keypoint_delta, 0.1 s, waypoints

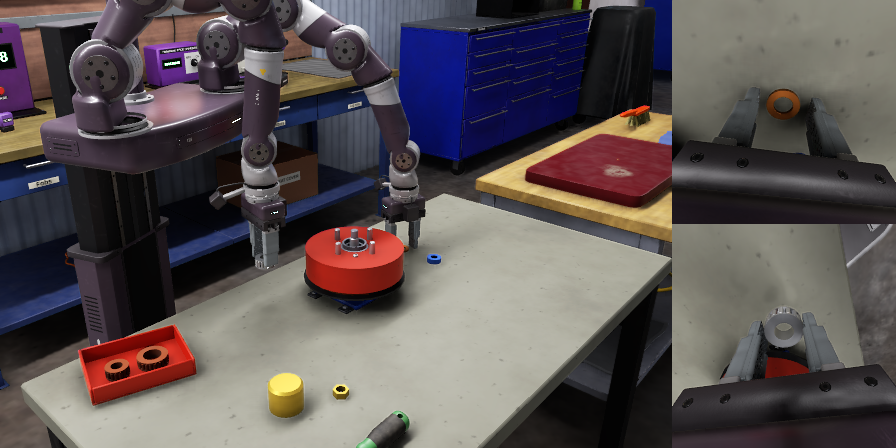R -147 558 1140, -1 100 0, -55 0 83, 40. L 156 655 1389, 0 100 0, 91 0 41, 51. Base. Camera 668, 0 40 92, 100 1 0

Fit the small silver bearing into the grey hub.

R519480505491500507509500495 L500500499501500500501500501 B501500500
